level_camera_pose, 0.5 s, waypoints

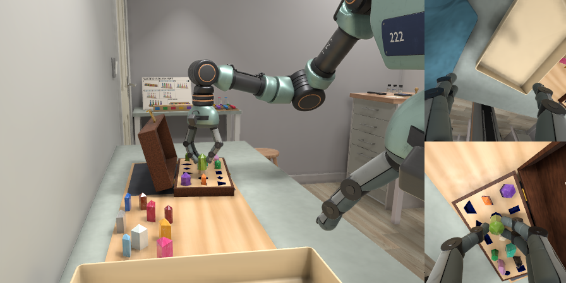R -25 251 940, 0 100 -1, -95 0 32, 17, tips 0 -17 146, 12 18 147, -12 16 146. L 161 159 255, -4 97 26, -64 -22 74, 126, tips 0 75 145, 12 -74 147, -12 -74 147. Base. Camera 348, 0 21 98, 100 0 0
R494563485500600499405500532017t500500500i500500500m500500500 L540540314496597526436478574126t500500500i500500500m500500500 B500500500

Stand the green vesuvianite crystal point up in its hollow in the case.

R494566486500600500406500533002t500508498i500492497m500496499
